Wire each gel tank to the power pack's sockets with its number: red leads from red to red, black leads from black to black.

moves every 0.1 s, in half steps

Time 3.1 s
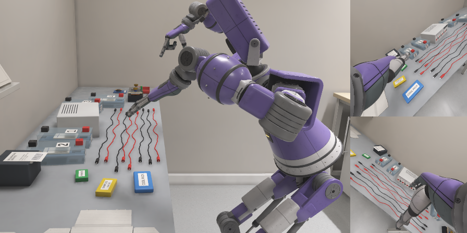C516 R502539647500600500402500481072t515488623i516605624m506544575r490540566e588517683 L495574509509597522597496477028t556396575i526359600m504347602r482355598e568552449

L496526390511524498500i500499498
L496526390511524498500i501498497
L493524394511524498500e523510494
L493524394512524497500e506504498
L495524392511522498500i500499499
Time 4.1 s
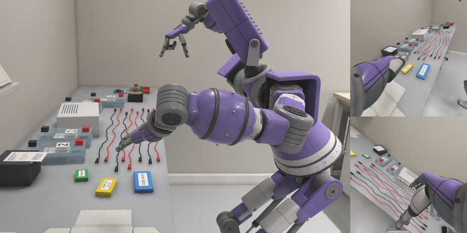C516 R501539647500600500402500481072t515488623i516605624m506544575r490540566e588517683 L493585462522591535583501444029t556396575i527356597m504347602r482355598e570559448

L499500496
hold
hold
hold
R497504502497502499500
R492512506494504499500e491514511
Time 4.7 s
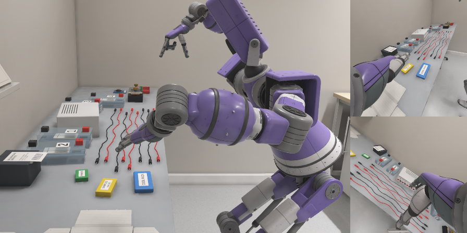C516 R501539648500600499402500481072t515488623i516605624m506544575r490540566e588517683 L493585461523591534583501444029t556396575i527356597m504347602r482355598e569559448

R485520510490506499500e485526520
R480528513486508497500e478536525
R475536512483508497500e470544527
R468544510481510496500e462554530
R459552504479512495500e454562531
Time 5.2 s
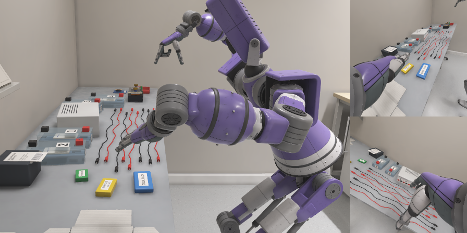C516 R495548650502599484401501489072t515488623i516605624m506544575r490540566e581528689 L493585461522591534583501444029t556396575i527356597m504347602r482355598e569558448

R453560495478512493500e441568527
R447568483477510491500e434574523
R444570468477510491500e424576515
R439574449479508490500e414578508
R439572430481506489500e403574496
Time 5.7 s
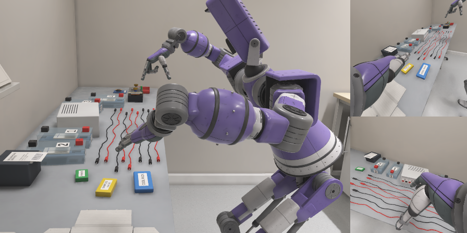C516 R480566641508593464400508497072t515488623i516605624m506544575r490540566e563547695 L493585462522591534583501444029t556396575i527356597m504347602r482355598e569558448

R437572410483504490500e395572484
R442564397486502490500e394564472
R447558379490500492500e390556458
R455548366494498494500e392544447
R466540357496498498500e393534435
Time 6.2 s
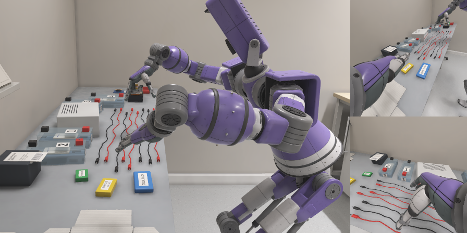C516 R466581610516588455401516496072t515488623i516605624m506544575r490540566e534563686 L493585462523591534583500444029t556396575i527356597m504347602r482355598e569559448

R476532350497496499500e399524426
R488524354499494503500e410516421 L500500500
R499516359502494506500e420504421
R507514363503494508500e428496418
R512508371502494511500e438492419
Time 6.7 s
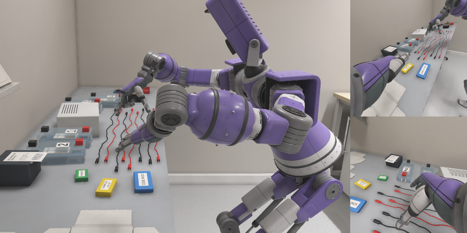C516 R464587573515589457401512491072t515488623i516605624m506544575r490540566e511566665 L493585462523591534583500444029t556396575i527356597m504347602r482355598e569559448

R519502381502494511500e448488419
R522502396502494511500e457486423
R523500412501494512500e468484435
R523502427501494512500e476486446
R520500443501496509500e483488456
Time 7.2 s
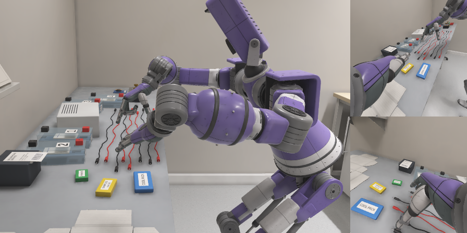C516 R469587549508591459401503486072t515488623i516605624m506544575r490540566e500562646 L493585461523591534583500444029t556396575i527356597m504347602r482355598e569558448

R514500459502498506500e488490467
R509500474501498504500e493494478
R504500488
hold
hold
B501501498
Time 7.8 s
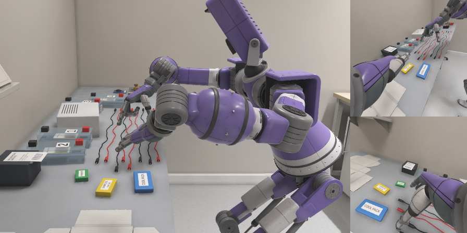C516 R471587544506591460401500485072t515488623i516605624m506544575r490540566e498561641 L493585462523591534583500444029t556396575i527356597m504347602r482355598e569558448

B507504489
B519510472
B531516455
B540521441
B544523435
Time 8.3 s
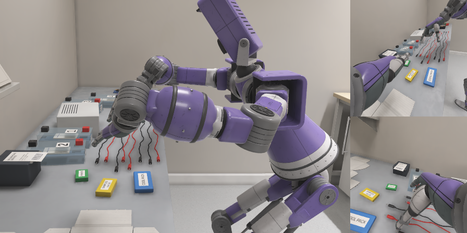C516 R458587552501591459400500497072t515488623i516605624m506544575r490540566e496561645 L471585467526591531576501435029t556396575i527356597m504347602r482355598e545558445

B543522437
B538519444
B528514459
B515508477
hold
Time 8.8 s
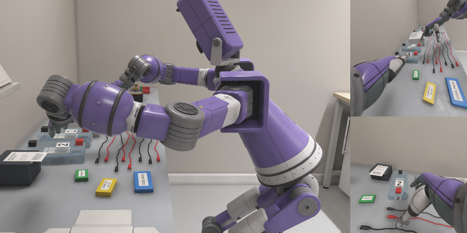C516 R440588566495591460401500514072t515488623i516605624m506544575r490540566e495561651 L438585481532591526563500422029t556396575i527356597m504347602r482355598e507558446

hold
hold
hold
hold
hold
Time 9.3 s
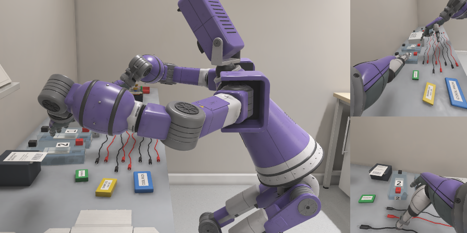C516 R441587566495591460401500514072t515488623i516605624m506544575r490540566e495561651 L439585481531591526563500423029t556396575i527356597m504347602r482355598e508558446

hold
R500528500t500505501i499495501
R500560500t500511501i499489501
R500588500t500512501i500489501
R501596497t500511499i500488496e509550503
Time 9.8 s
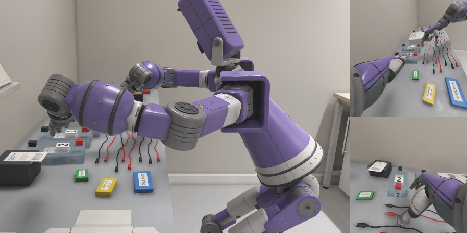C516 R441598566495591460401500514057t515497624i515595625m506544575r490540566e496567652 L439585481531591526563500423029t556396575i527356597m504347602r482355598e508558446

R501594494t500510494i500487488e508544502
R501582490t500512487i501486483
R503564483t500512484i501489487
R503542479t501510487i502490493
R501522487t501512493i501490498
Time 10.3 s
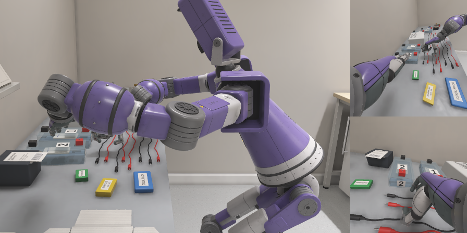C516 R442616563495591460401500514031t516514611i516577609m506544575r490540566e496577650 L439585481531591526563500423029t556396575i527356597m504347602r482355598e508558446

Rt501510498i501489500
R500500500t501511499i500495500
Rt501505500i500499500
Rt500502498i501495497m500500498r500500498
Rt499494500i500498500m500500499r500500499
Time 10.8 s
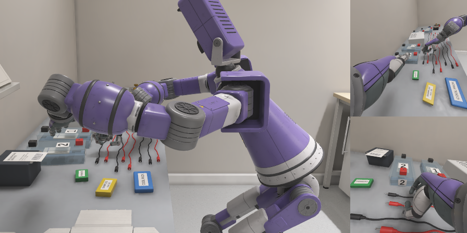C516 R442618562494591460401500514013t517527606i517567607m506544574r490540566e496578649 L439585481531591526563500423029t556396575i527356597m504347602r482355598e508558446

Rt500499500
Rt500502500i500498500m500500501
R500498500t501512496i502490495m500500498r500500498
Rt500501500i500500501m500500501r500500501
Rt500502500i500499500m500500501r500500501
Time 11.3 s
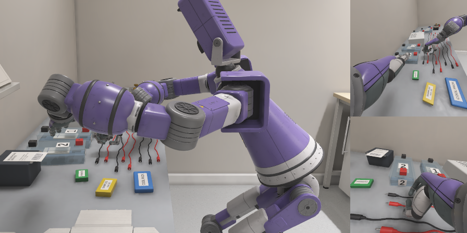C516 R442618562494591460401500514005t517531604i519560605m506544572r490540564e496578649 L439585481531591526563500423029t556396575i527356597m504347602r482355598e508558446

Rt500497503i499506503
Rt500499501
hold
R501508487
R504522466
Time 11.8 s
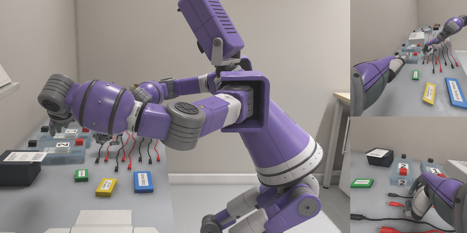C516 R442618561494591460401500514010t517529606i518565608m506543574r490540566e496578648 L439585481531591526563500423029t556396575i527356597m504347602r482355598e508558446

R505536458500498500500
R503546462
R500542476e497520481
R499536488e499514488
R499522496
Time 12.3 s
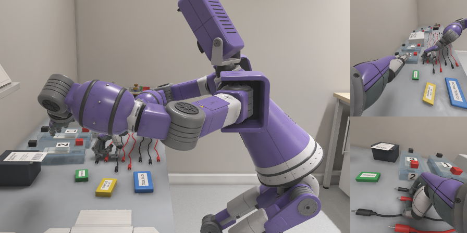C516 R442628554495591460401500513010t517529606i518565608m506543574r490540566e494584642 L439585481531591526563500423029t556396575i527356597m504347602r482355598e508558446

hold
hold
hold
Rt500504500i500496500
Rt500505500i500495500
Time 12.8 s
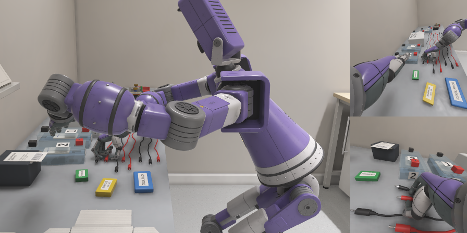C516 R442629553494591460401500513010t517529606i518565608m506543574r490540566e494584642 L439585481531591526563500423029t556396575i527356597m504347602r482355598e508558446

hold
Rt500503500i500495500
Ri500495500
Rt500502500i501495500
Rt500503500i501495500
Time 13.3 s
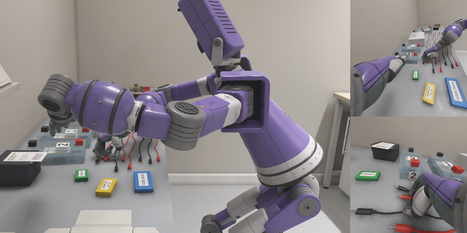C516 R442629553494591460401500513002t517533607i518559608m506543574r490540566e494584641 L439585481531591526563500423029t556396575i527356597m504347602r482355598e508558446

Rt500500499i500498499
Rt500503498i500496498m500500499r500500499
Rt501506496i501494496m500500497r500500497
Ri501493497
Ri501494497m500500497r500500497
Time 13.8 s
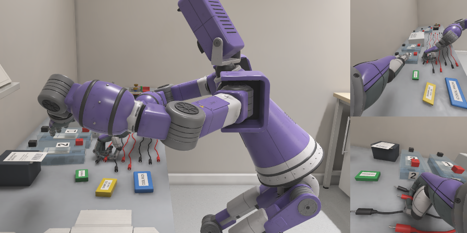C516 R442629553494591460401500513001t518534606i519557607m506543572r490540564e494584641 L439585481531591526563500423029t556396575i527356597m504347602r482355598e508558446

Rm500500497r500500497
R501488504499502498500t501510495i502491495m500500497 L497502517
R501466512498506497500t501513493i502488493m500500497r500500497 L491504544499500503500
R499446527495514496500t501512494i502489494m500500497r500501497 L485508575497502507500
R499438544492524491500t500508497i500493497m500500497e503468527 L481510597497502509500
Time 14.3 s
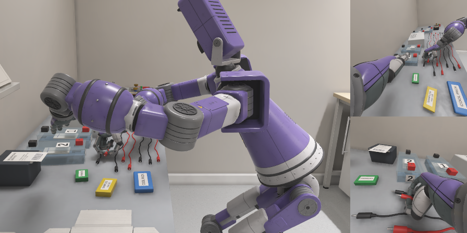C516 R442623556494591458402502518000t518535606i523555607m506544567r490541559e494582644 L437586489530592525563501422029t556396575i527356597m504347602r482355598e506559447

R498446557489532488500t500506497i497495497m500500497r500501497 L481510607498502511500
R498456564489536488500t501506497m500500497r500501498 L482510609496502512500
R498468569491536487500i500494497m500501498r500501498 L480508610496502512500e465496526
R499474573491536487500m500501498r500501499 L478508611498502511500
R498482576488536486500m500501499r500501499e527486540 L478508611498502511500
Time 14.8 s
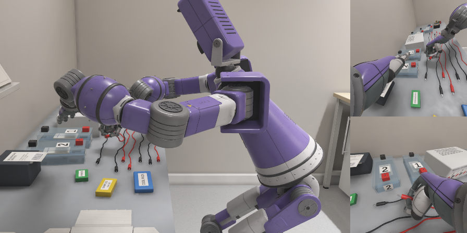C516 R442612573490587452413515546001t518534606i519556608m506544563r490543556e498577653 L432588517521595522561505421029t556396575i527356597m504347602r482355598e498560453

R499486578488536486500t500506497 L480510610496502512500
R499492578491534487500 L480508610496502512500
R499498578491534487500 L480510610498502511500
R498500576489534488500 L481508607498502511500
R498504579488536486500e532492534 L480510610496502512500
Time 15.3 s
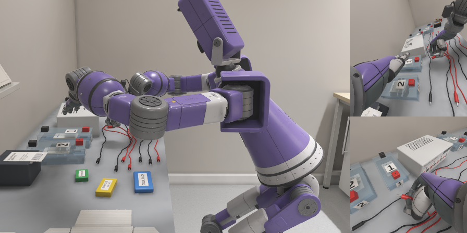C516 R441610593484584448434530569001t517534606i519556608m506545563r490543556e507576663 L426591546512598518559508419029t556396575i527356597m504347602r482355598e486560467

R498508576491536487500e530492530 L479510608496502512500
R498512576491536487500e532496529 L479512608498502511500
R498518576489536488500e531500525 L480514610498502511500
R497520574489536488500t499506497i501493496e530502523 L481512607496502512500
R494526569489534488500e523502516 L481516607496502512500
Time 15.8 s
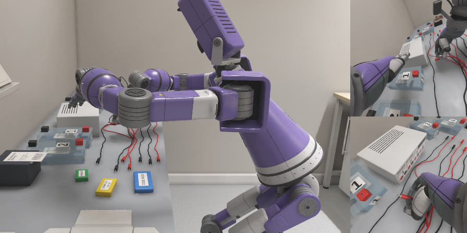C516 R441613611477581446460542581001t517534606i519556608m506545563r490543556e515575670 L421594572504599515556510418029t556396575i527356597m504347602r482355598e476559488

R486534565491532487500 L479520608496502512500
R476536547493524490500 L479526601498502511500e483500593
R471532525497514495500 L482534594498502511500
R474522508 L485540575498500508500
L492548549499500506500
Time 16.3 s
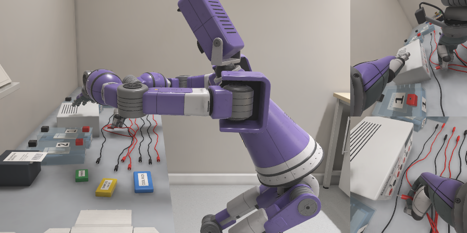C516 R435621623472580447482550585001t517535606i519556608m506545563r490543556e515577669 L416601600494599512554513417029t556396575i527356597m504347602r482355598e472560512

L493550526
L497548509
L498544501
L501542497
L501546497m500501502r500499499
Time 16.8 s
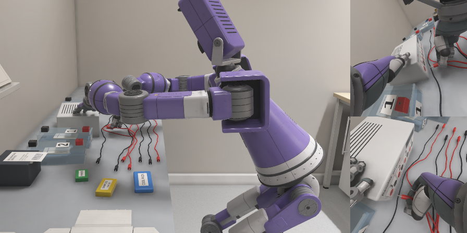C516 R435621623472580447482550585001t517535606i519556608m506545563r490543555e515577669 L415611604491599514553517417032t556396575i527355595m504344597r482353595e473567515

L499550498m500504506
L502550499
Lr499504504
Lm500506508r499505506
Lm500507510
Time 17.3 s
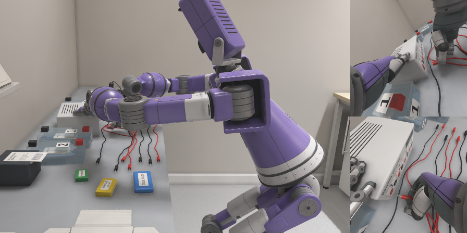C516 R435621623471580447482550585001t517535606i519556608m506545563r490543556e515577669 L415614604487597519552523418036t556396575i527351590m504340593r482350590e473570512

L500534500482500488500i500506508m500508511r500508510
Li500507508m500510513r500510511
Li500507509m500512515r500510512
L501534497i500508510m500512515r500511512
Li500511512m500513515
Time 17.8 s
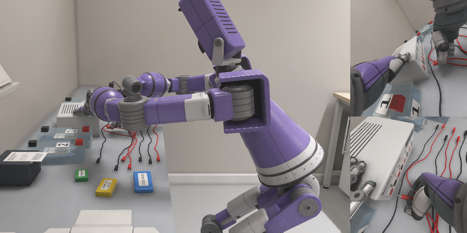C516 R435621623471580447482550585001t517535606i519556608m506545563r490543555e515577669 L415614604486597520552524418034t556396575i527353592m504341595r482352593e473570512

R492504503 Li500510511m500513515r500511512
R492506503 Li500511511m501514515
Li500510511m501514514r501509509
Lm501514515r501509510
R497502502 Li501510510m501516516r501509510
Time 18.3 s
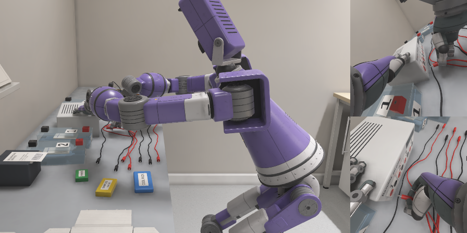C516 R435621623471580447482550585001t517535606i519556608m506545563r490543556e515577669 L415613605486597520552525418032t556396575i526355595m504344598r482354596e473570513

Li501511511r501508509
R492502503499502498500 Lm501517517r501510511
R486500500499504498500 Li500511511m501518517
R480500499500506500500 Li500511511r501510511
R480500499 Li500511512m501519517
R480502499 Li500511512
